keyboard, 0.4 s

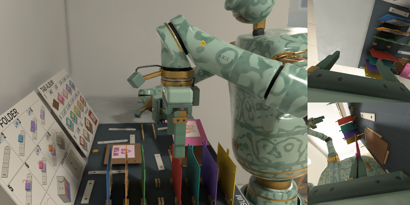R 72 375 1103, 50 23 -84, -2 97 25, 1. L 46 245 599, 0 100 1, -6 -1 100, 110. Base. Camera 1266, 0 26 96, 100 0 0

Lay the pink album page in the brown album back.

R> d3 f2 s11 x1
